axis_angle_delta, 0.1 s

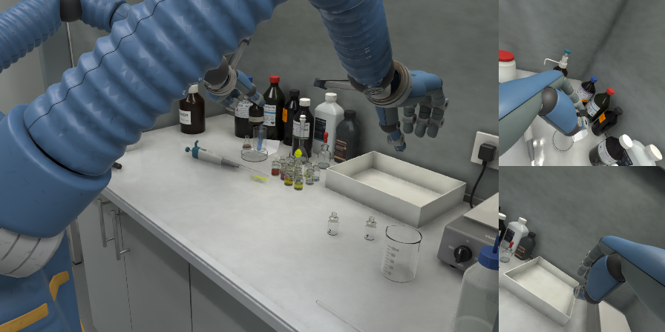R 886 -293 234, 43 5 -90, 89 10 44, 34, tips 26 45 198, 37 105 200, 7 105 200, -22 105 194. L 902 252 195, 81 -8 -58, -6 -100 6, 6, tips 27 -53 197, 29 -99 199, 11 -72 101, -19 -69 90. Camera -70 -841 595, 60 69 -39, 76 -65 1

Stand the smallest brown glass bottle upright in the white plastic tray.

right position: 0.0 0.0 0.0; gripper: 3.4; thumb: 0.0 0.0 0.0; index: 0.0 0.0 0.0; middle: 0.0 0.0 0.0
left position: -0.3 -6.4 0.2; rotation: -0.03 0.00 -1.00 5.0; gripper: 0.0; thumb: 0.3 -1.8 -0.5; index: 0.3 1.8 -0.6; middle: 0.0 0.1 0.0; ring: 0.0 0.0 0.1
